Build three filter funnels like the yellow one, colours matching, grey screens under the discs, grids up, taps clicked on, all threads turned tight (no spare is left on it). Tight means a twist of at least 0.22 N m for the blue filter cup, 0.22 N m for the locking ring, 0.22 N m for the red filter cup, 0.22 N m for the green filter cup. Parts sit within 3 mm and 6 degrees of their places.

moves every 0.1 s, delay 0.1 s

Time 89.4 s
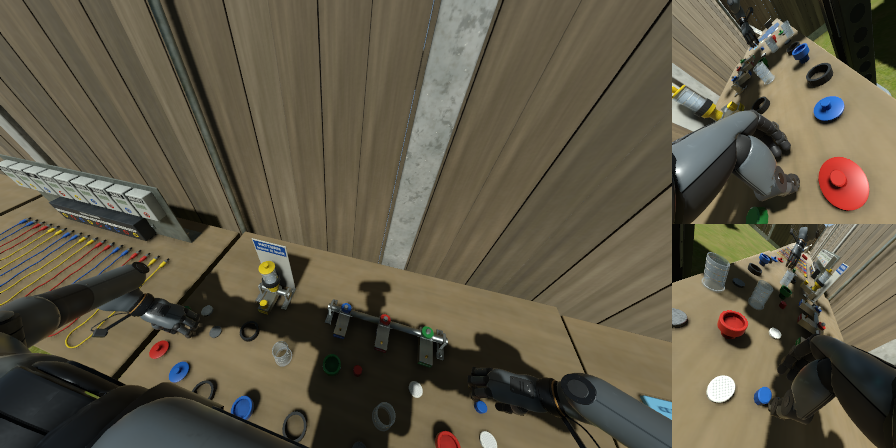C543 R596680275500600500412500548037t517520624i526573625m506574624r485574621e625572202 L377690321500600500400500509037t517480623i526427625m506426625r485426621e383581271

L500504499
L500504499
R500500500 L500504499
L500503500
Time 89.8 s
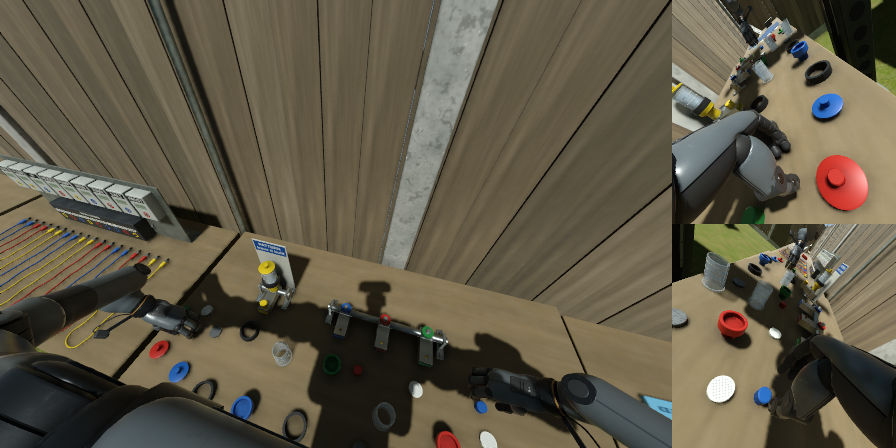C543 R596680275500600500412500548037t517520624i526573625m506574624r485574621e625572202 L377692321500600500400500509037t517480623i526427625m506426625r485426621e384582272

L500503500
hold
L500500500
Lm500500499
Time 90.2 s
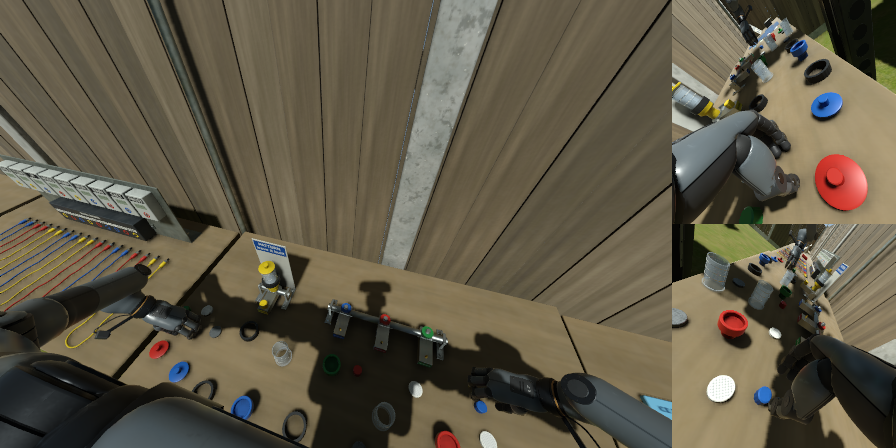C543 R596680275500600500412500548037t517520624i526573625m506574624r485574621e624572202 L377692321500600500400500509037t517480623i526427625m506427625r485426621e384583272

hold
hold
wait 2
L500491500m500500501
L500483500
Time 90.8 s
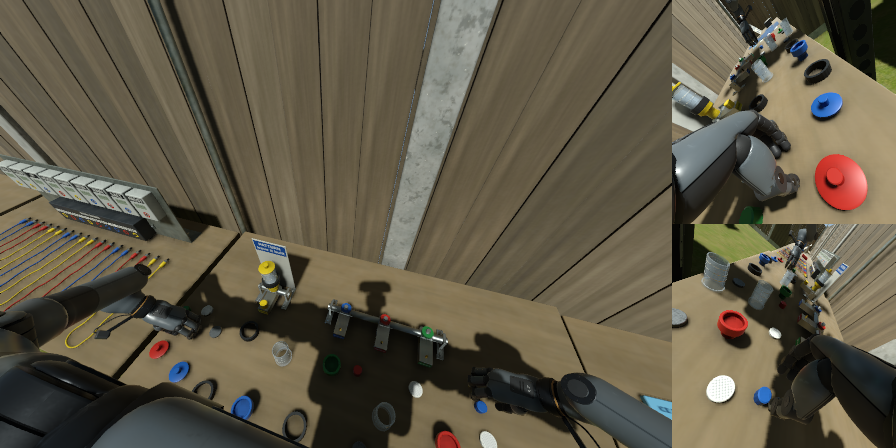C543 R596680275500600500412500548037t517520624i526573625m506574624r485574621e625572202 L377692321500600500400500509037t517480623i526426625m506427624r485426621e384583272

L500480500
L501483500
L500490500
L500497500
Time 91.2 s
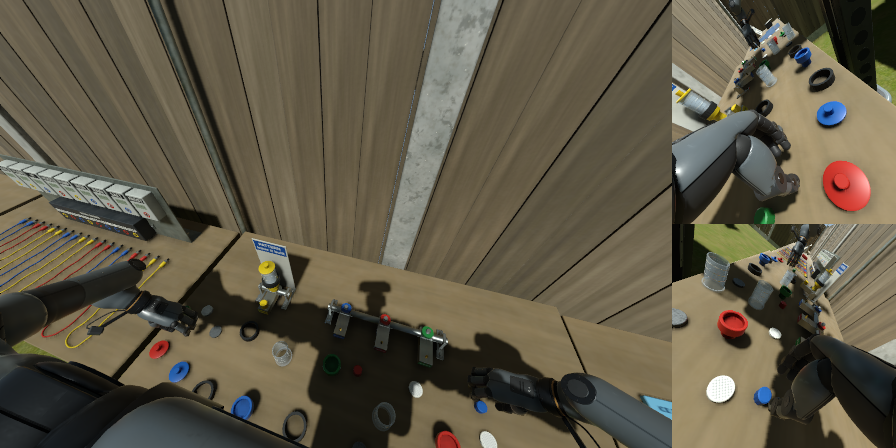C543 R596680275500600500412500548037t517520624i526573625m506574624r485574621e625572202 L377685321500600500400500509037t517480623i526426625m506427625r485426621e381576270

hold
hold
L496498508500494500500
L493497517500487500500
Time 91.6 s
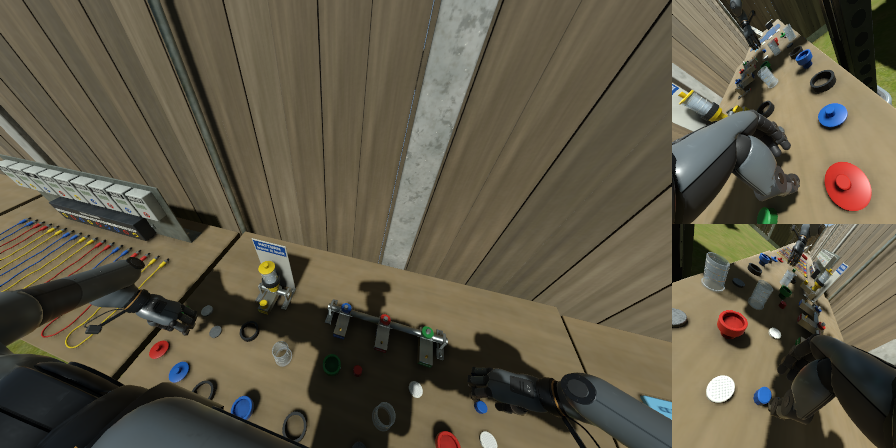C543 R596680275500600500412500548037t517520624i526573625m506574624r485574621e625572202 L377684321500600500400500509037t517480623i526426625m506427625r485426621e381575270

L491496521500483500500
L491497521500482500500
L491497520500483500500
L491496520500483500500
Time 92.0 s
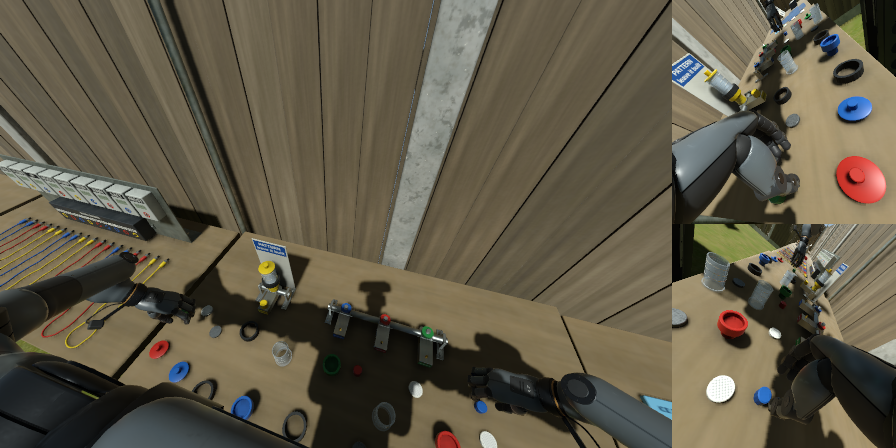C543 R596680275500600500412500548037t517520624i526573625m506574624r485574621e625572202 L374683329500600500401500487037t517480623i526426625m506427625r485426621e382578272

L492496520500483500500
L492498519501483500500
L494503515501485500500
L496508509500488500500
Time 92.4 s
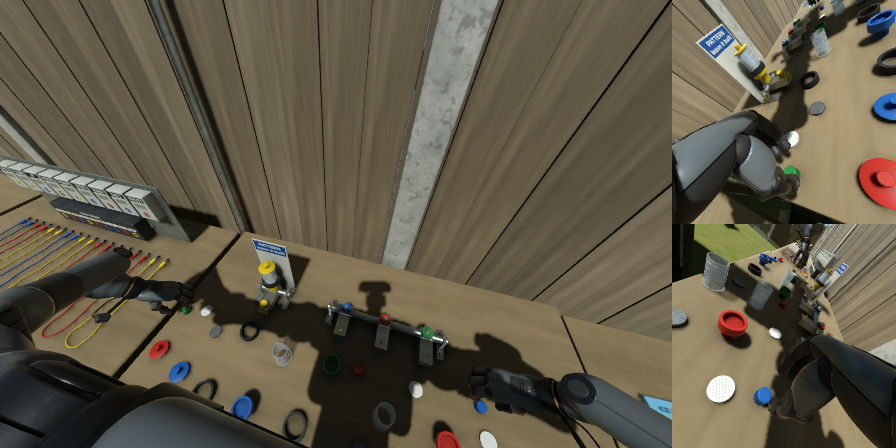C543 R596680275500600500412500548037t517520624i526573625m506574624r485574621e625572202 L370681338500600499407500462037t517480623i526426625m506427625r485426621e384580274

L498508503500493500500
hold
hold
L500499500
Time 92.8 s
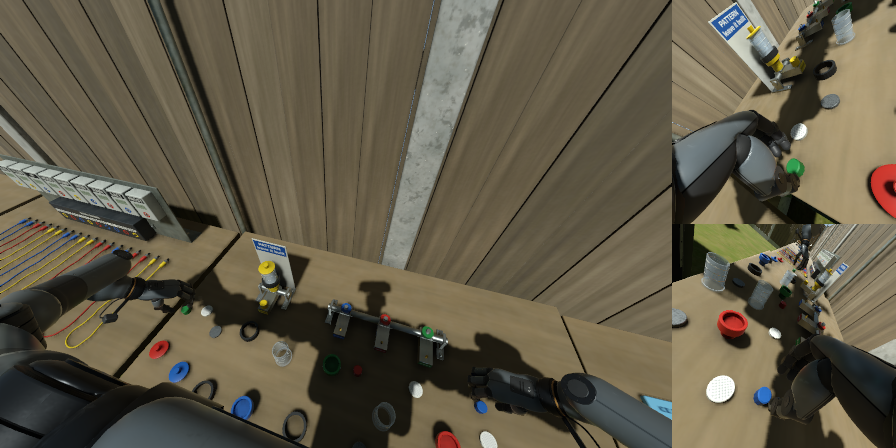C543 R596680275500600500412500548037t517520624i526573625m506574624r485574621e625572202 L369684340500600499412500452037t517480623i526426625m506427625r485426621e385582274

hold
hold
L500507500e504504505
L500514499e508510508
L500516499
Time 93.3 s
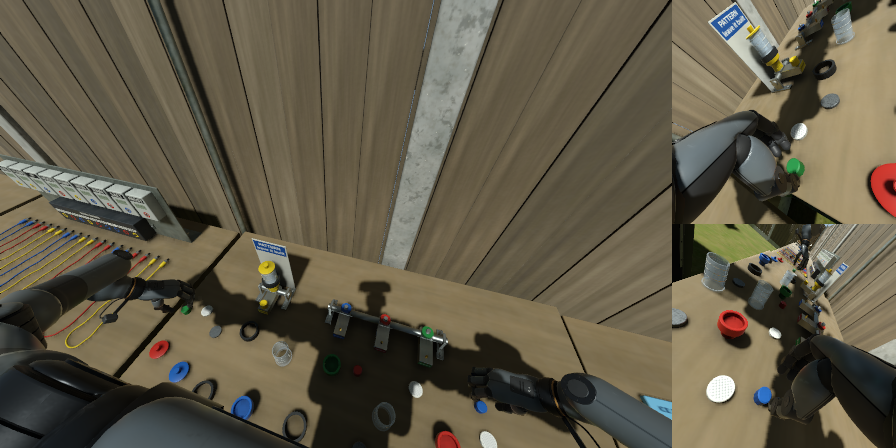C543 R596680275500600500412500548037t517520624i526573625m506574624r485574621e625572202 L369685340500600500412500452037t517480623i526426625m506427625r485426621e385582275

L500514499500500501500
L500508500
hold
hold
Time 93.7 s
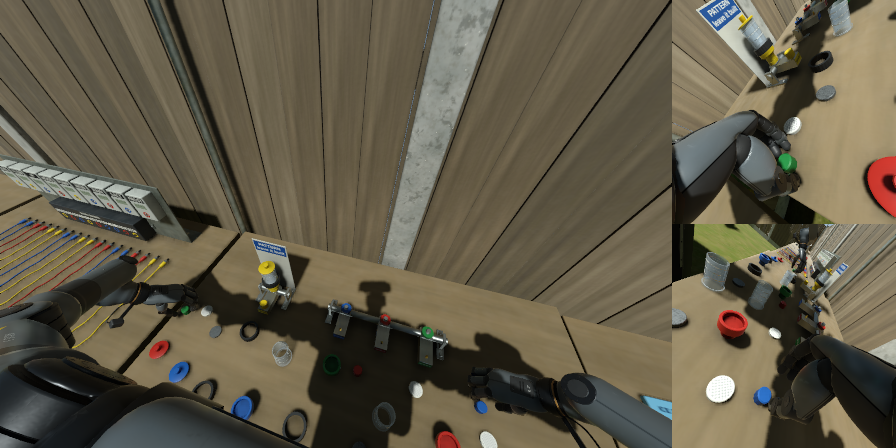C543 R596680275500600500412500548037t517520624i526573625m506574624r485574621e625572202 L369691340500600500412500452037t517480623i526426625m506427625r485426621e388587278

L500501500t500497500i500504500m500504500r500503500
Lt500492500i499509500m500509500r501509500
Lt500488500i499513500m500513500r501512500
Lt500489500i499512499m500511499r501512500
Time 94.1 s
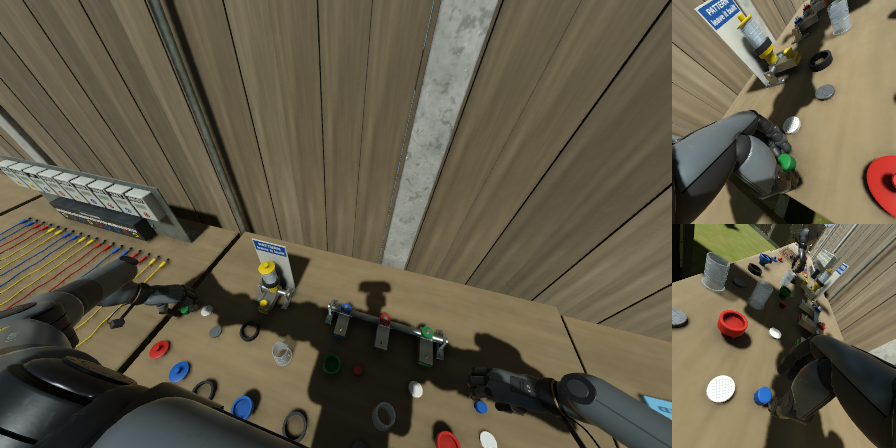C543 R596680275500600500412500548037t517520624i526573625m506574624r485574621e625572202 L369691340500600500412499452026t517475624i525432625m506433625r486432621e389588278

Lt500497500i499507499m500501499r501506500
Lt501494498i500503499m500503498r500505500
Lt502480493i499509497m500507497
Lt503475491i499512495m500509497
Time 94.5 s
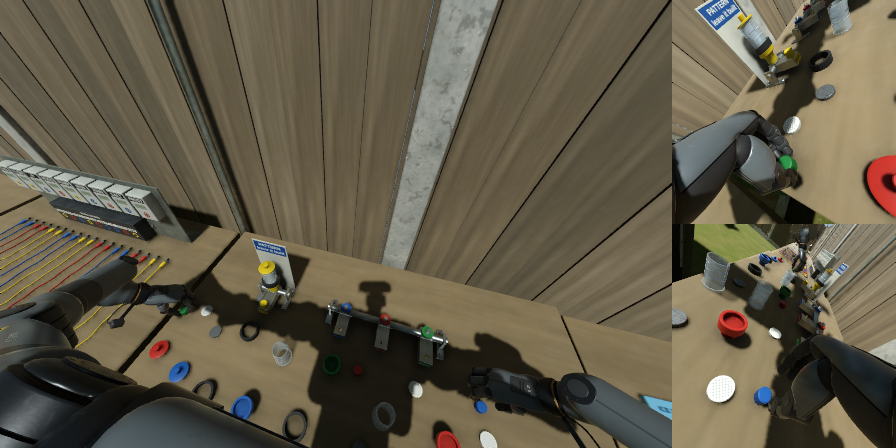C543 R596680275500600500412500548037t517520624i526573625m506574624r485574621e625572202 L369691340499600500412499452019t517473624i525438625m506436625r486442621e389588278

Lt502478492
L500498500t502478493i499514495m500511496r500502500
L500490500m500512496
L503481500
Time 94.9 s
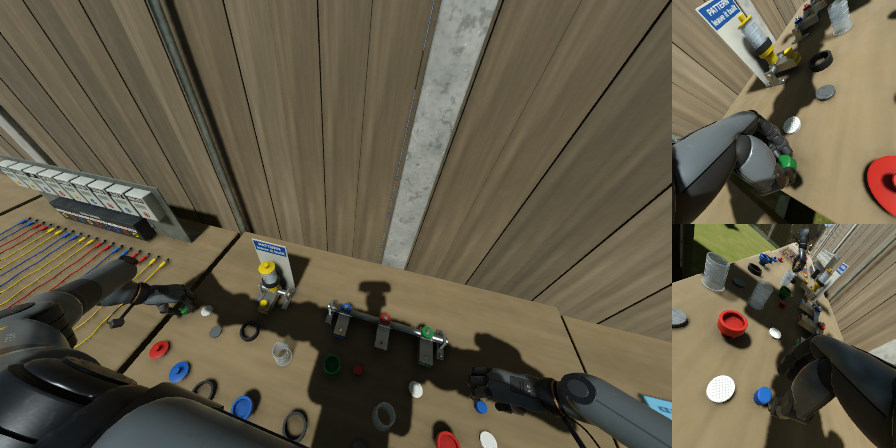C543 R596680275500600500412500548037t517520624i526573625m506574624r485574621e625572202 L369690340499600500412499452017t516470623i525439624m506435625r487444621e389587278

L517477497500502500500
L534478493500505500500
L546483491500506499500e487462488
L552487490500506499500t504476491m500512495
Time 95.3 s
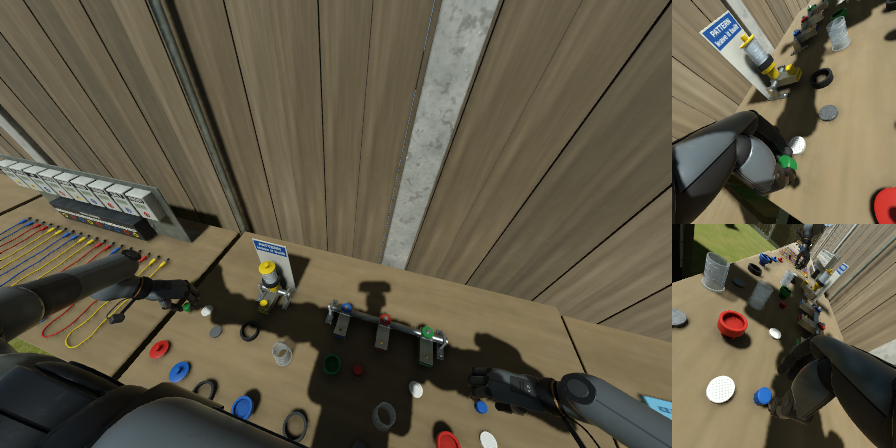C543 R596680275500600500412500548037t517520624i526573625m506574624r485574621e625572202 L379681338499600500410499456017t516471623i525439624m506436626r487445621e382576271

L555491490500506499500t505473490i499515495m500513495
L555493490500507499500t505474491i499514495
L554492489500507499500t504478492i499513495m500512495
L554492489500506499500
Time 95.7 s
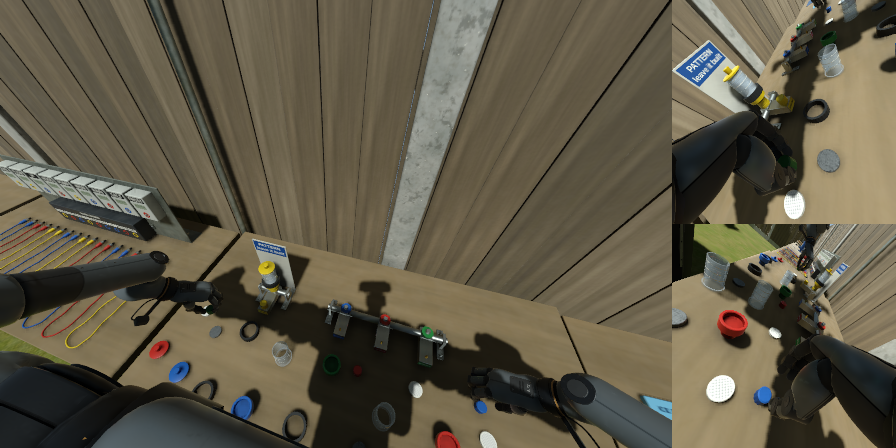C543 R596680275500600500412500548037t517520624i526573625m506574624r485574621e625572202 L401677333499600500407499464017t517470623i525439625m506436626r487445621e379564269

L554492489499506500500t503479493i499512496m500511495
L554492490500506500500e502489510
L554492491500506499500e503492511
L554492490500506499500
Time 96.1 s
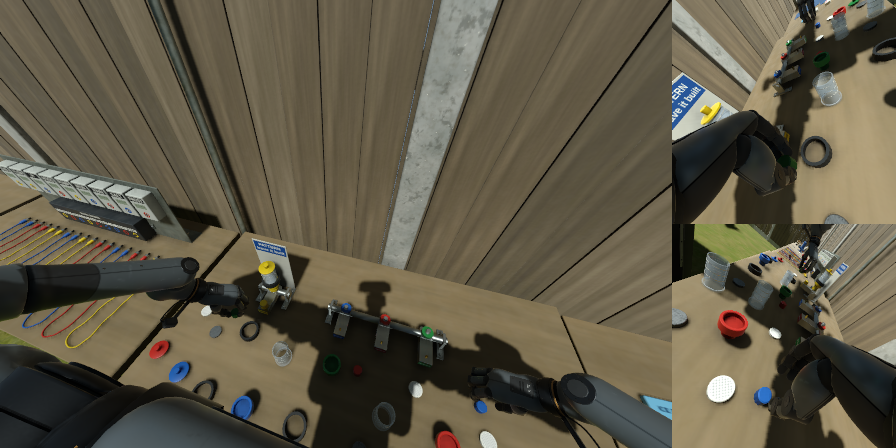C543 R596680275500600500412500548037t517520624i526573625m506574624r485574621e625572202 L424674329499600500404499472017t517470623i525439625m506436626r487445621e379557272

L554492490500507499500
L554493489500507499500
L554493489500506499500
L554493489500506499500
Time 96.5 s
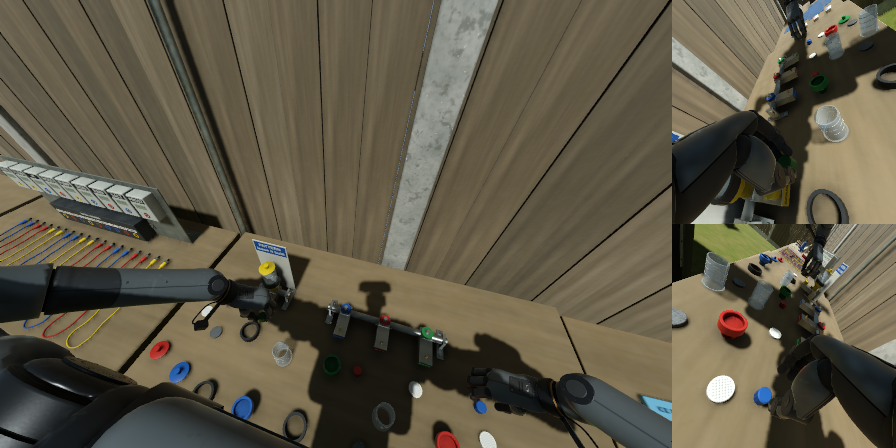C543 R596681275500600500412500548037t517520624i526573625m506574624r485574621e625573202 L447671324500600500402500482017t517470623i525439625m506436626r487445621e381558276

L554494490500506500500
L554496489500506500500
L554498489500506500500
L553499490500506499500
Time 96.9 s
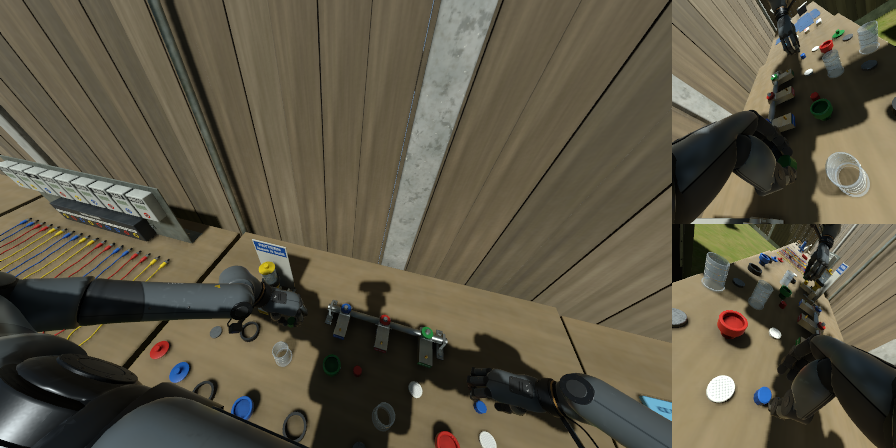C543 R596681275500600500412500548037t517520624i526573625m506574624r485574621e624573202 L470669320500600500400500491017t517470623i525439625m506436626r487445621e383568280

L553500490500506499500
L554500490500506500500
L554501489500506500500
L554502489500506500500
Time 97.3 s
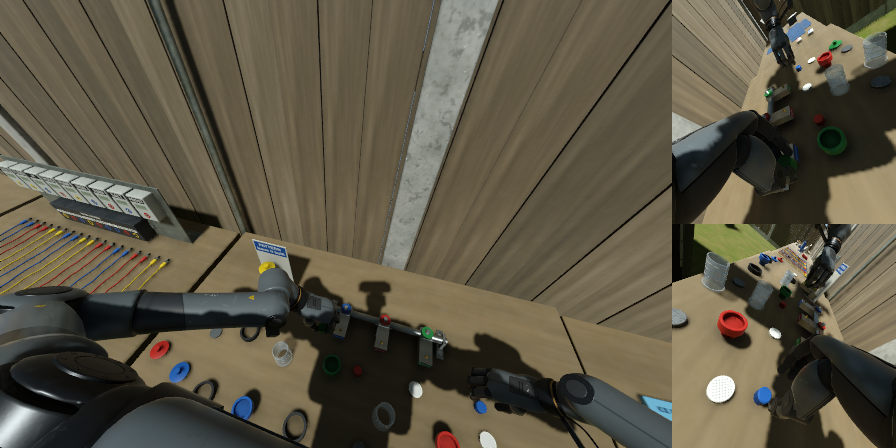C543 R596681275500600500412500548037t517520624i526573625m506574624r485574621e625573202 L494669315500600500400500500017t517470623i525439625m506436626r487445621e391586284

L554502489500506499500t502478492i499513495m500512495
L553501490500506499500t503475491i499515495m500513495
L553501490500506500500t503472489i499516493m500514494
L554502489500506500500t504470488i499517493
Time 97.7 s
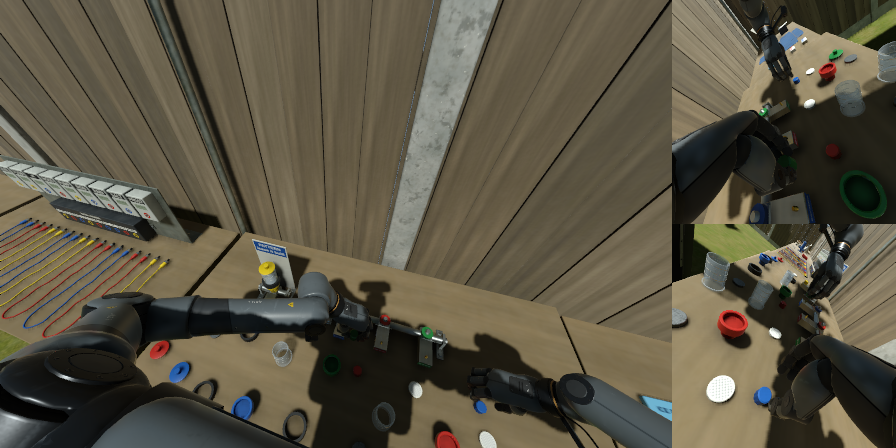C543 R596681275500600500412500548037t517520624i526573625m506574624r485574621e625573202 L516669311500600500400500509016t517470623i525439625m506436626r487445621e406601290

L554502489500506499500
L553501490500506499500
L553501490500506499500
L553501490501506500500
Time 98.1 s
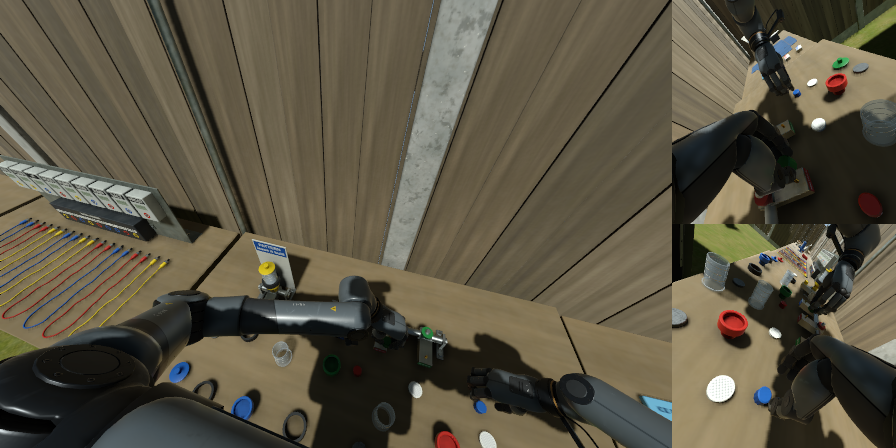C543 R596681275500600500412500548037t517520624i526573625m506574624r485574621e624573202 L540670306500600500402500518016t516470623i525440624m506436626r487445621e426609296

L552502490501506500500
L550503491500506499500t505471489i499516494
L538507492500505499500
L525509495
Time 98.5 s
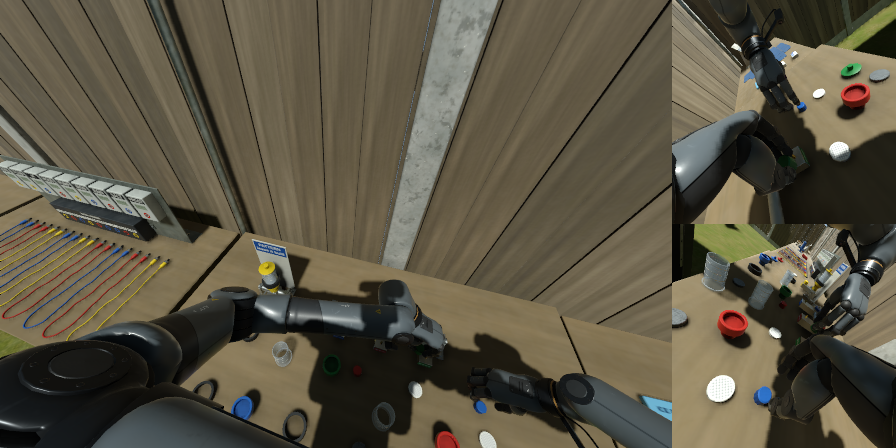C543 R596681275500600500412500548037t517520624i526573625m506574624r485574621e624573202 L561672302499600500404500527016t516470623i525439625m506436626r487445621e448611300

L511506497500501499500t504472489i499515494
L502502499
Lt503479493i499512496m500512495
L499500501t503482494i499510496
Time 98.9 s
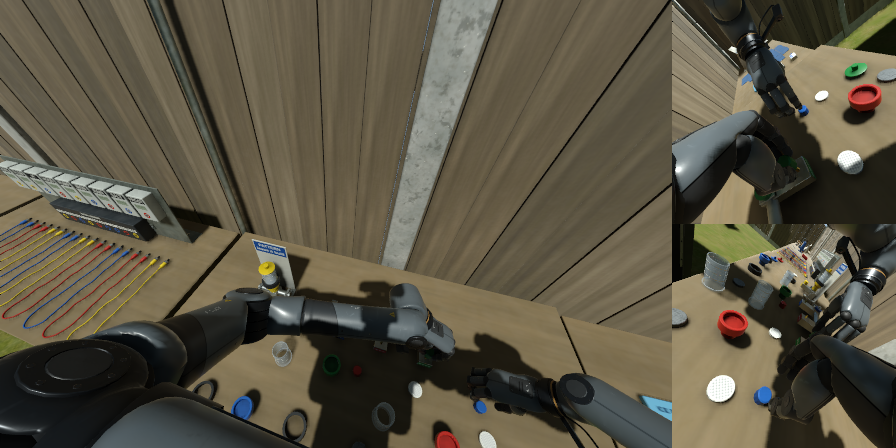C543 R596681275500600500412500548037t517520624i526573625m506574624r485574621e624573202 L566674301500600500404500529016t516470623i525439625m506436626r487445621e456611299

hold
Lt503481494m500511495
L501501500t503479493i499511496m500512495
L501503500i499512496
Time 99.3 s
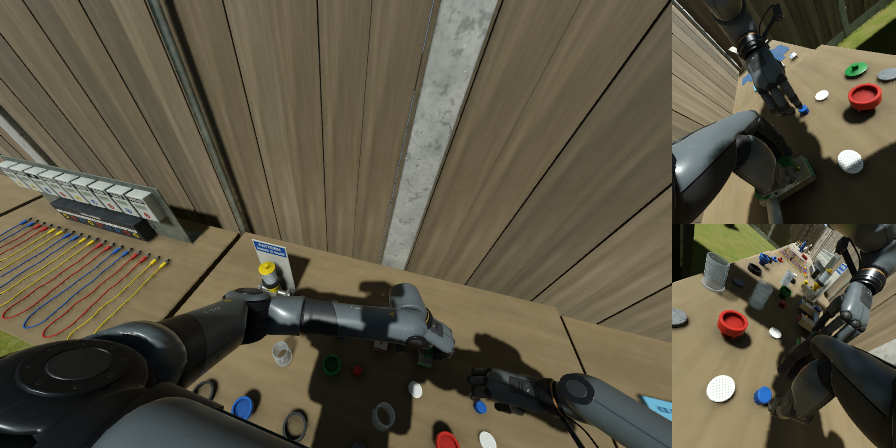C543 R596681275500600500412500548037t517520624i526573625m506574624r485574621e624573202 L566674301500600500404500529017t517471623i525439624m506436625r487445621e455611299

L502505499t502478493
L502505499
L502505499
L502505500
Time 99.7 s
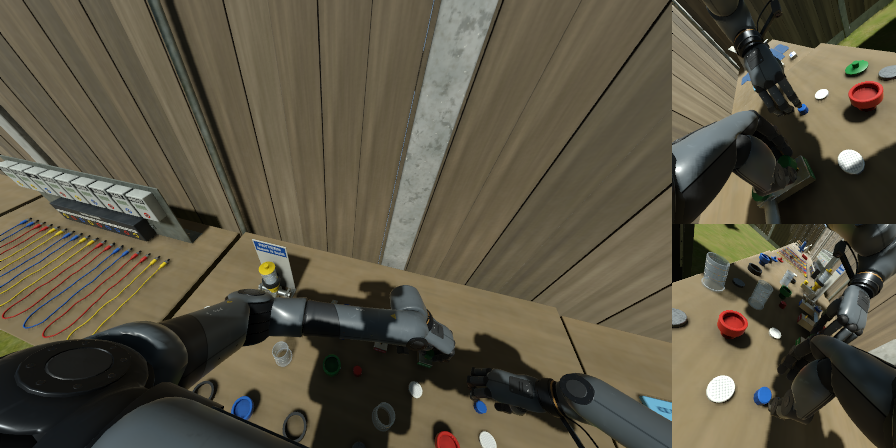C543 R596681275500600500412500548037t517520624i526573625m506574624r485574621e624573202 L567676301500600500404500529017t517471623i525439624m506436625r487445621e457612298

L501506500
L500506500t503476492i499512496
L499508500t504473490i499514495m500513494
L499510500t504470488i499516494m500514493
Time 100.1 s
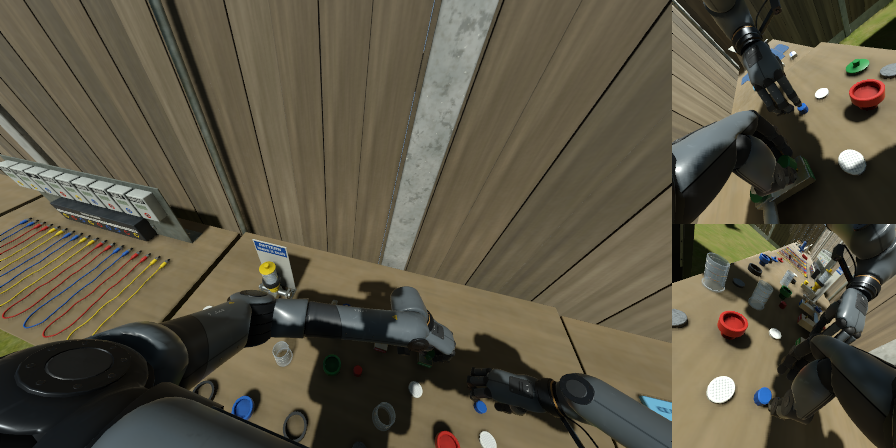C543 R596681275500600500412500548037t517520624i526573625m506574624r485574621e625573202 L568677301501600500404501529017t516471623i525440624m506436625r487445621e458612298

L499512500t505469487m500515493
L499514500i499516494
L498515500t504469487i499518493m500513495
L498516500
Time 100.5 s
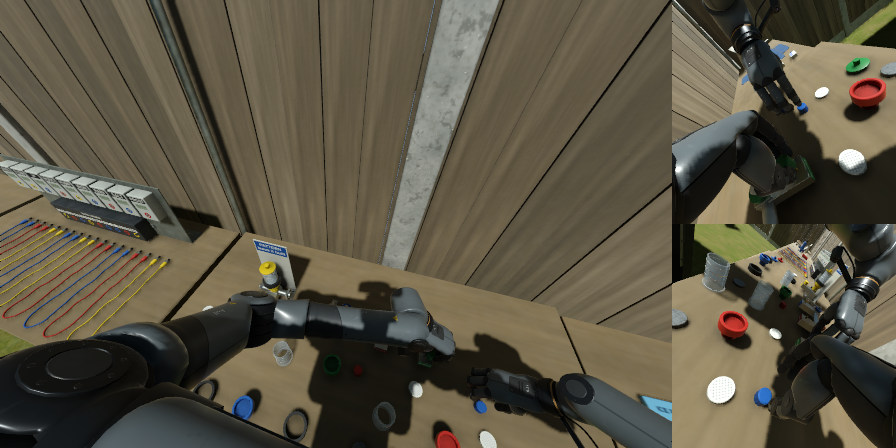C543 R596681275500600500412500548037t517520624i526573625m506574624r485574621e625573203 L568678301501600501404501529016t516470623i525440624m506436625r487445621e459612298

L498517500
L498519501
L502501502500500500500
hold
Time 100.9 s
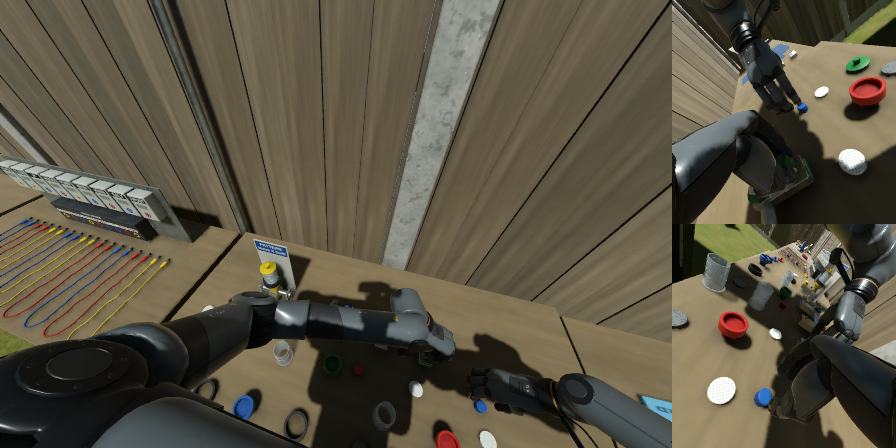C543 R596681275500600500412500548037t517520624i526573625m506574624r485574621e625573203 L569678302501600501404501529016t516470622i525441624m506435625r487445621e460612298

hold
hold
hold
hold
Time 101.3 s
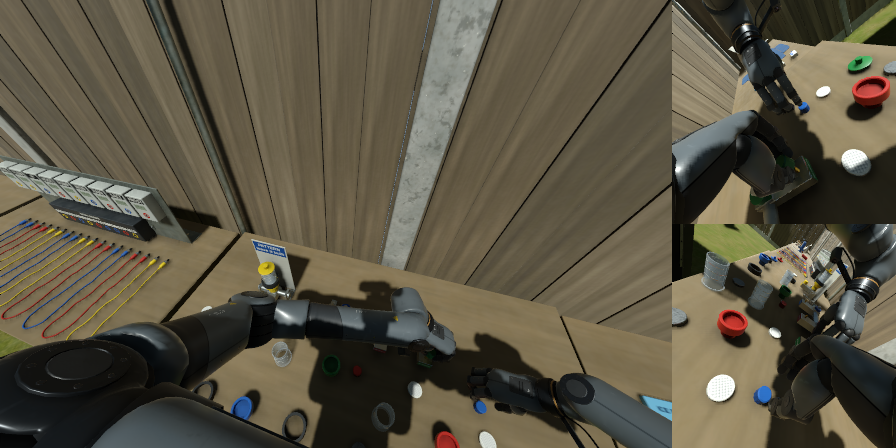C543 R596681275500600500412500548037t517520624i526573625m506574624r485574621e624573202 L568678301501600501404501529015t515470622i525441624m506435626r487445621e458612298

L499493500
R500501501 L499486500
L500488501t506473490i499514494m500514495
Lt505479494i499510496m500512496
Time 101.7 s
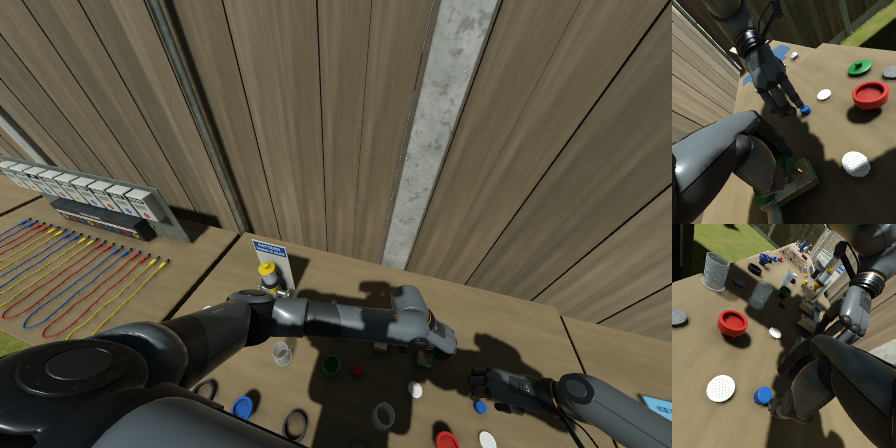C543 R595681275500600500412500548037t517520624i526573625m506574624r485574621e624573202 L568675301502600501404501529015t515470622i525441624m506434626r487445621e457612298

R500500499 L500499499
Lt504479493
Lt504479493m500511496
hold
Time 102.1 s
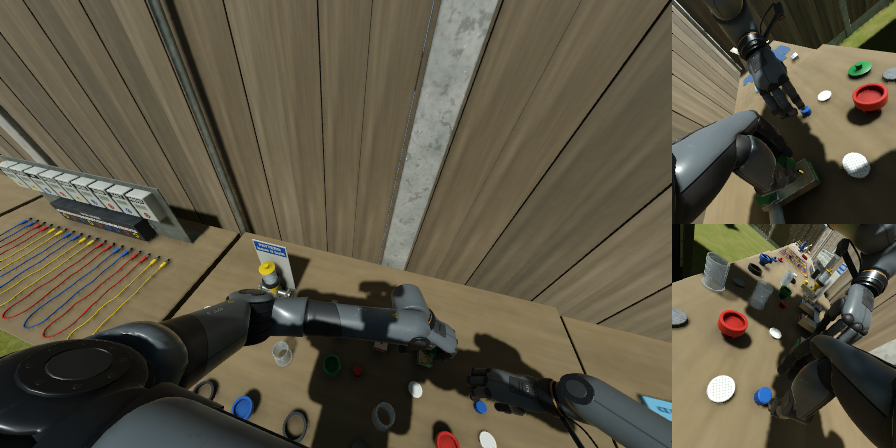C543 R596681275500600500412500548037t517520624i526573625m506574624r485574621e624573202 L568674301501600501404501529016t516470623i525441624m506435626r487445621e457611299

L499501500
L498503499
L497505498
L497505498
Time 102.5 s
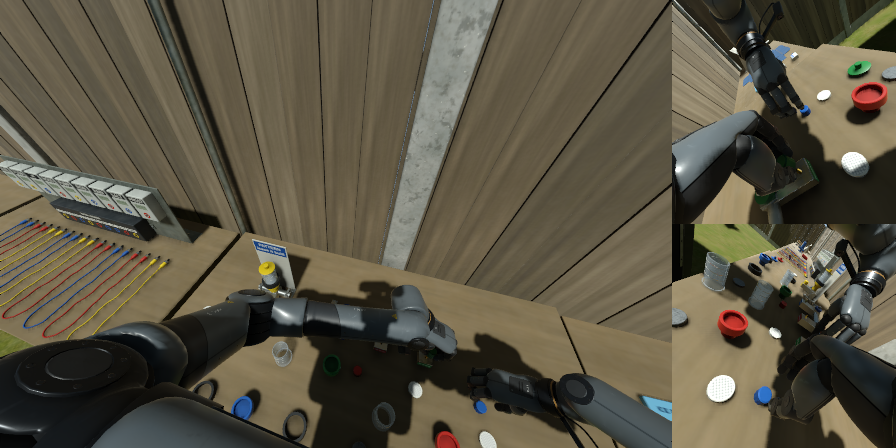C543 R596681275500600500412500548037t517520624i526573625m506574624r485574621e624573202 L568675301501600501404501529016t517470623i525441624m506435626r487445621e457612298

L497505499
L497505499
L498505499
L499505499
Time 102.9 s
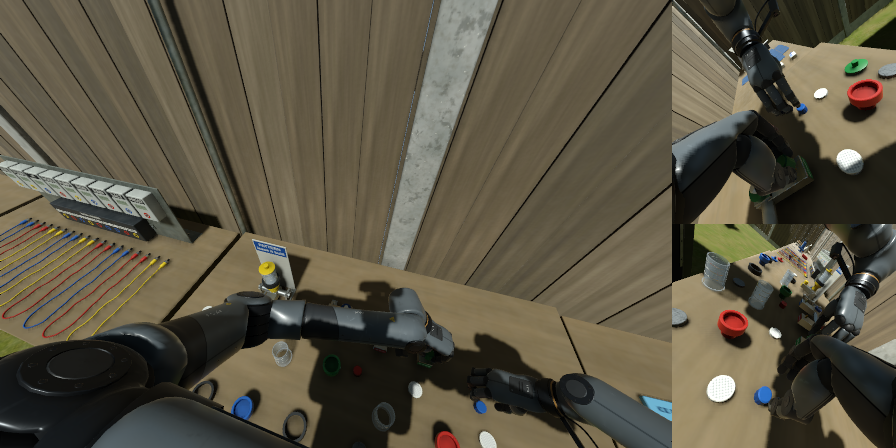C543 R596681275500600500412500548037t517520624i526573625m506574624r485574621e624573202 L566677300501600501404501529016t517470623i525441624m506435626r487445621e456612298

L500506499
L500506500
L500506500
L500506500t502476491i499512495
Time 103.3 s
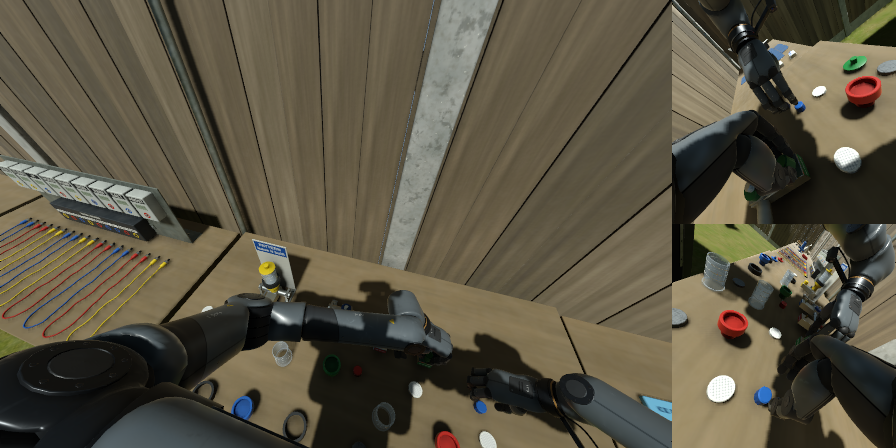C543 R596681275500600500412500548037t517520624i526573625m506574624r485574621e625573202 L567679300502600501404501529016t517471623i525441624m506436626r487445621e457613297

L501506500t502473490i499514495m500511496
L501506501t503469487i499515494m500512495
L500508501t503468486
L500510501t503468487
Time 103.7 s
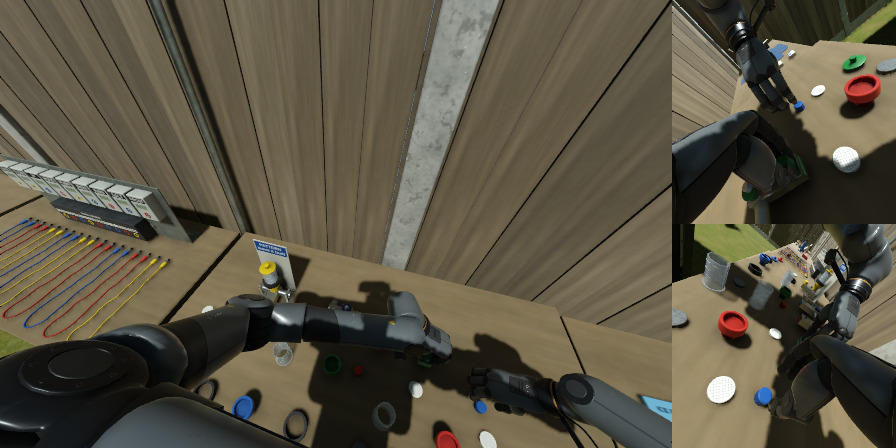C543 R596681275500600500412500548037t517520624i526573625m506574624r485574621e625573203 L567680300502600501404502529015t517471623i525442624m506437625r487445621e457613297

L501512502
L500513502t504468487i499515494
L500515502
L500516502
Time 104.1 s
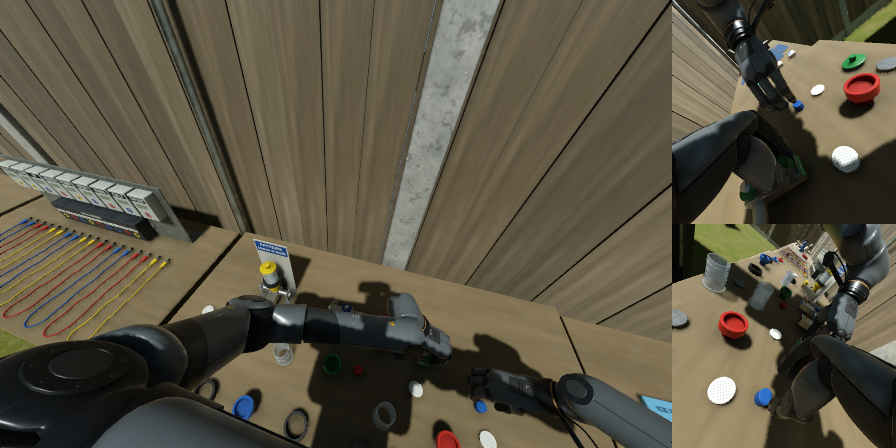C543 R596681275500600500412500548037t517520624i526573625m506574624r485574621e626573203 L568681301503600501404502529015t517472623i524443623m506438624r487445621e458614297

L500518502
L501501502
L501501503
hold
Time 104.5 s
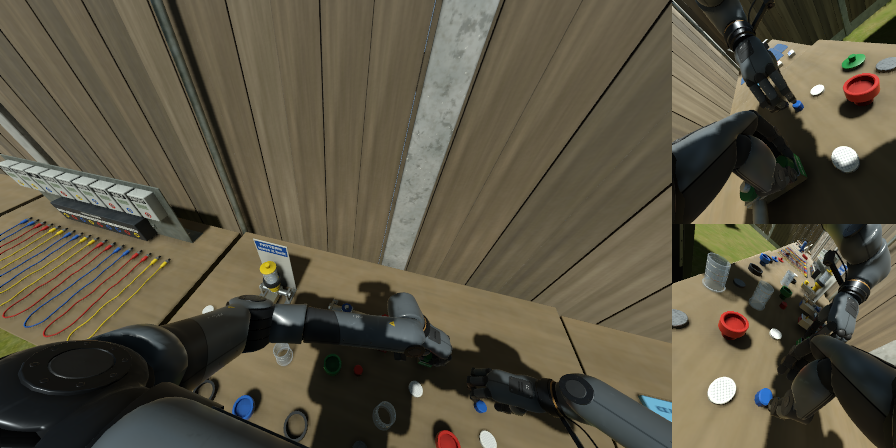C543 R596681275500600500412500548037t517520624i526573625m506574624r485574621e625573203 L567681300502600501404501529015t517472623i524443623m506437624r487445621e458613297

L501502502
hold
L502503502500500500500
R502502500 L501503502t503469488i499513494
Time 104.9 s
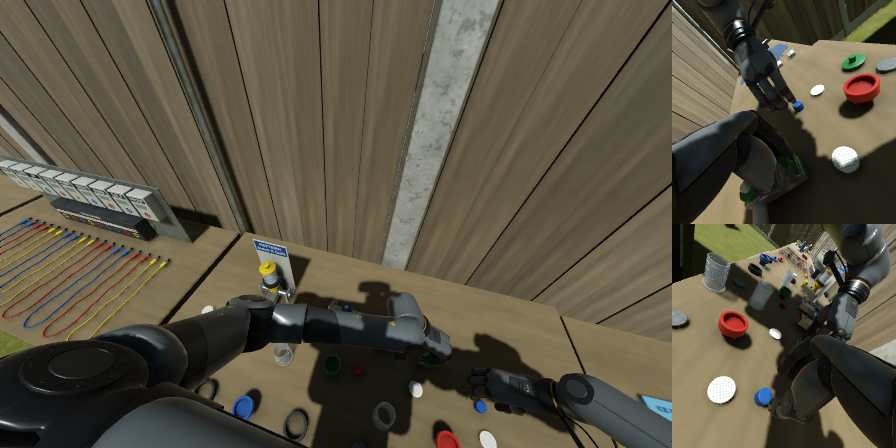C543 R596681275500600500412500548037t517520624i526573625m506574624r485574621e625573203 L567681300502600501404501529015t517472623i524444623m506438624r487445621e458613297

R502504499
R502505498 L500503502500500501500t503470489i499512495
R502506498
R502506498 Lt503471489
